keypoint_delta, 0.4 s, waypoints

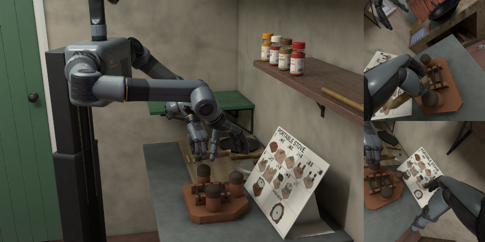R 130 530 1296, 0 100 0, 80 0 61, 96, tips 17 -13 122, 29 106 123, 6 107 125, -18 107 121. L 41 656 1580, 1 100 0, -41 0 91, 16, tips 16 -30 123, 25 -63 124, 6 -64 124, -13 -42 57. Base. Camera 845, -1 31 95, 100 3 0

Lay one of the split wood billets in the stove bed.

R500500500500500501501500499t500500500i500500500m500500500r500500500 L458537457511501488489501511t503475490i499513496m500511496r500501500 B500500500
